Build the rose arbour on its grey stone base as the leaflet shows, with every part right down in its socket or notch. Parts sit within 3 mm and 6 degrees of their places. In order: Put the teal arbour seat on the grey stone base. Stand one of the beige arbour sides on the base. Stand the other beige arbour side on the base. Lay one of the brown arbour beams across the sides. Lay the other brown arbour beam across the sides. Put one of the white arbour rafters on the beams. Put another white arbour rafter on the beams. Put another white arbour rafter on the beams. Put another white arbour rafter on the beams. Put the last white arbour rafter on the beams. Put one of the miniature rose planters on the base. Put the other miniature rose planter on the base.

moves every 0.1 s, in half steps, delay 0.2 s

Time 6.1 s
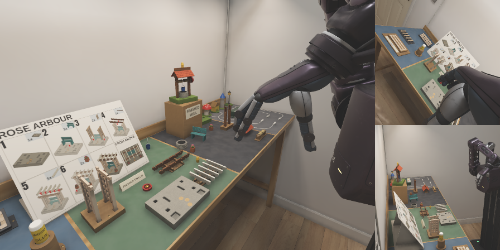C523 R530534315500600500409500542081t513490603i518589604m503590605r489590602l476588586e578473366

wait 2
R501504497492504497500
R503508492480512493500e498500510
R505512487465522489500e498500516
R508512479450534485500e498498520
R510512472436546477500e496500530
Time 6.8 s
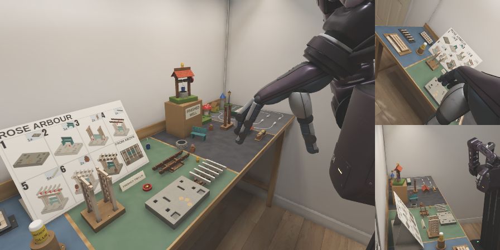C523 R531536313503599488412508547081t513490603i518589604m503590605r489590602l476588586e578473367

R505506467422560470500e493500535
R499496463413574464500e492502543
R491482463403590457500e491504550
R475466467396604447500e491506554
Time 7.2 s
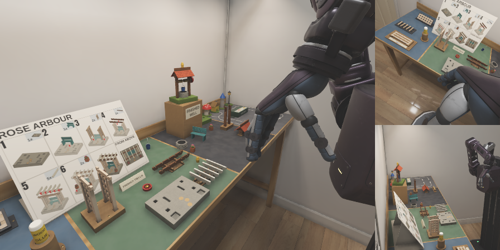C523 R532536306506581441439549562081t513490603i518589604m503590605r489590602l476588586e577473374

R456452478388618437500e491510560
R434440498383630426500e493512564
R412438527379638417500e492514567
R393440559375644408500
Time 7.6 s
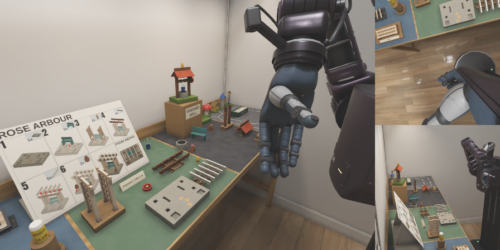C523 R524527300467528410507596527081t513490603i518589604m503590605r489590602l476588586e575474384

R380454595371648403500
R377476629368648400500
R384502661364650402500
R401532684364650406500e501528567
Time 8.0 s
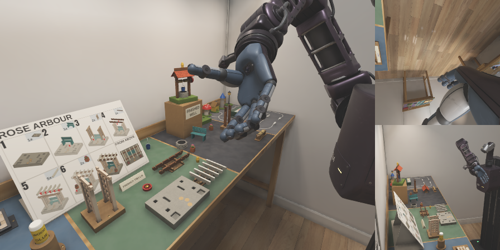C523 R500517318408511462537555425081t513490603i518589604m503590605r489590602l476588586e574478397

R425560700367650413500e505528561
R455580704374648424500e507528558
R487596697385644434500e508528555
R516606685397642442500e509528551
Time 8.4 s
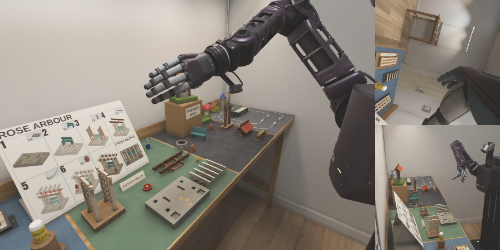C523 R485528356424562522454473415081t513490603i518589604m503590605r489590602l476588586e575483409

R540610664411636451500e508526544
R559606642428626459500e508526538
R569592616445612467500e507522532
R573580593457600471500
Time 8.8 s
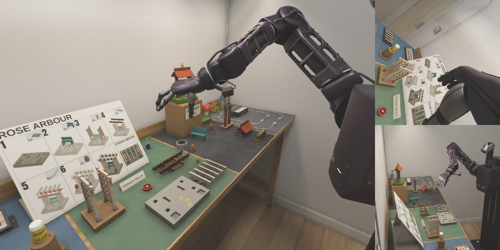C523 R492550389473595518404472505081t513490603i518589604m503590605r489590602l476588586e576489419

R567562569470582476500
R557548547481564480500
R543532529487544486500
R526518515494526492500
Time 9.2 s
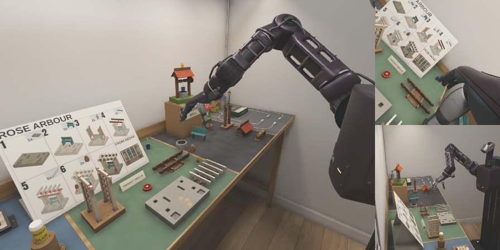C523 R506563404496600503421495561081t513490603i518589604m503590605r489590602l476588586e578492424

hold
hold
R498498496500500500500
hold
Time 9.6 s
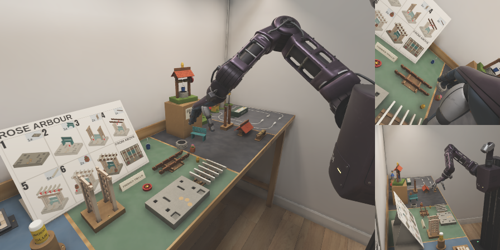C523 R509566407500600500429500570081t513490603i518589604m503590605r489590602l476588586e578493424

hold
R501498497 B501505501
B503516504
B505532509
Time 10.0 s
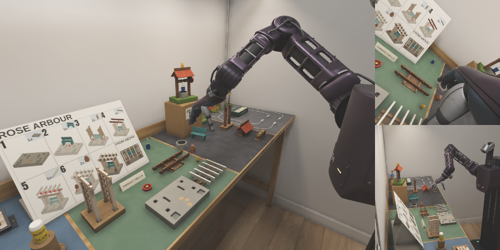C523 R509566406500600500429500570081t513490603i518589604m503590605r489590602l476588586e577493424

B507547513
B508556515
B508557515
B507553514
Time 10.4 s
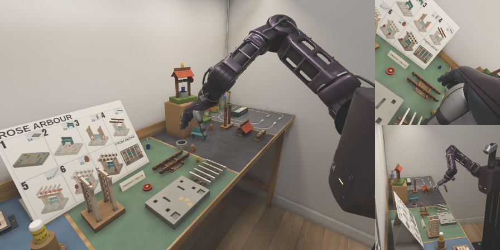C523 R497566388500600500427500568081t513490603i518589604m503590605r489590602l476588586e564493408

B506543512
B505529508
B502513504
hold
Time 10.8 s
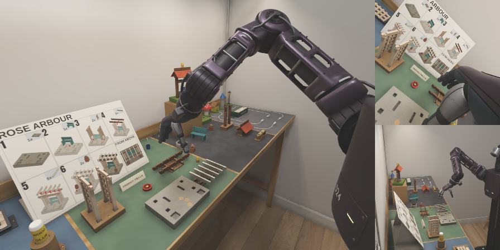C523 R485566368500600500424500565081t513490603i518589604m503590605r489590602l476588586e553493392

hold
hold
hold
hold
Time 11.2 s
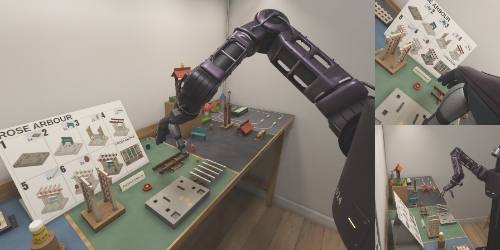C523 R486566369500600500424500565081t513490603i518589604m503590605r489590602l476588586e552493391

hold
hold
hold
hold
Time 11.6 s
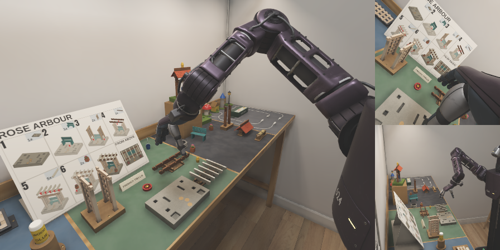C523 R485566368500600500424500565081t513490603i518589604m503590605r489590602l476588586e552493391

Ri501500500r500493501l500499501
Rm501500500r500468497l501483506
Ri502500500m502500500r501447476l505456499
Rr502453458l506446476
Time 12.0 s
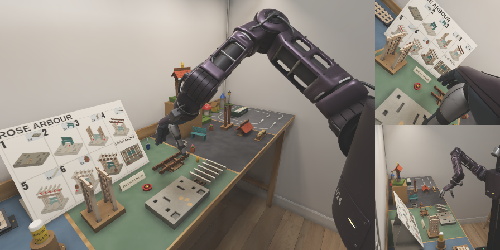C523 R485566368500600500424500565081t513490603i518589604m503590605r489580603l476584588e552493391

Rr502474460l504462460
Rr500495476l501486465
Rr500499493l500500484
Rr500500495l501500496
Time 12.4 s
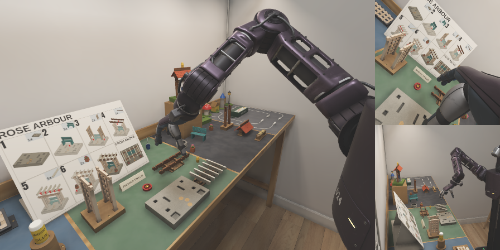C523 R485566368500600500424500565081t513489603i520589604m505590605r491534561l482532555e552493391

R503500508t500511501i500485501m500488500l501500498
R507502527t500512501e516522535
R516506558500502500500t500512501i500487500m500488500l500501499e532534555
R522508588499506503500t500511500i500490500m500488500e551540567
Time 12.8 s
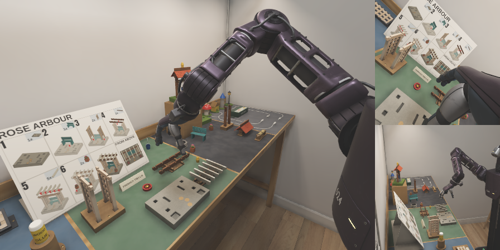C523 R486566370500600500424500565069t513497605i520577606m505581605r491534556l482532551e553494393

R527512607497514503500t500512500i500488500m500488500e561550572
R530512615496522506500t500513500i500488500m500488500e567554570
R530512617496528508500t500511500i500489500m500488500e567550559
R531512618497530510500t500510500i500495500m500495500
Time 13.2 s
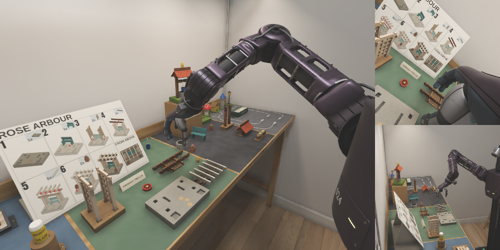C523 R490568389498600498430500571043t513511605i520564606m505567605r491534556l482533550e564503406

R531512618498534511500t500503500i500496500m500495500e562554544
R531512618498538511500t500503500m500496500e558556539
R530514617496540512500t500502499i500497499m500497499e550548529
R529514613498542513500t501511497i500494498m500494498r500500498l500500498
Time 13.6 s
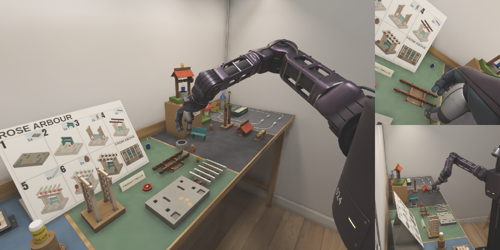C523 R496570412490599497447498585028t513518605i520558605m505560605r491534556l482533550e576513415

R528514609499542515500t500503499i500499499m500498499r500500499l500500499e536544519
R527512601501542515500t501508498i500497499m500496499r500500498l500500498e527542516
R526514599501542515500t499495501i500504501m500502501r500500501l500500501e521534512
R526514597503542514500t499496501
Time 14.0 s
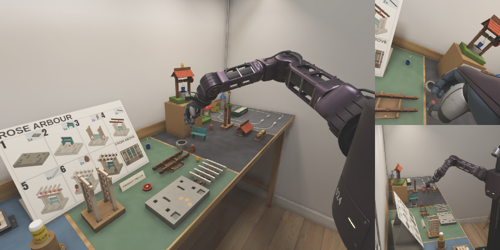C523 R501573433481598499472496596018t513525603i520555604m505556604r492534554l482533549e583521418

R524516593503542514500t499495502
R524516591503542514500
R523516589505542513500
R523518589507542513500
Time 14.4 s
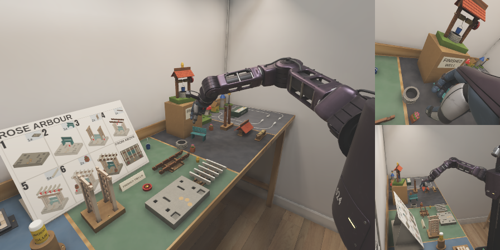C523 R505576452473596506499494600024t512521604i520558605m505557605r492534555l482533550e585525420

R522520588507542513500
R522524586507542513500
R522528586508540512500e468530500
R522532586510540511500e460536499
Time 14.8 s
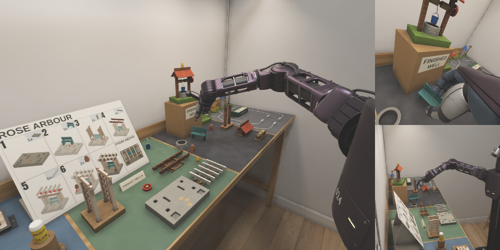C523 R509580470468593517527492596024t512521605i520558605m505558605r492534556l482533550e581528420

R518540576510536509500
R515546560507530508500
R510548541506520504500
R505544520503510503500e476538498
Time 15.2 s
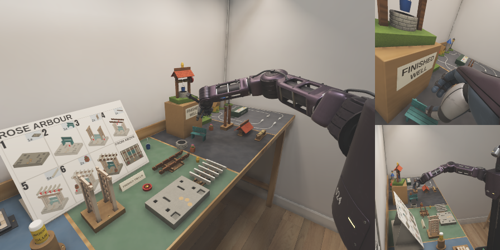C523 R513588486468590529550490586024t512521605i520558605m505558605r492534556l482533550e573535419

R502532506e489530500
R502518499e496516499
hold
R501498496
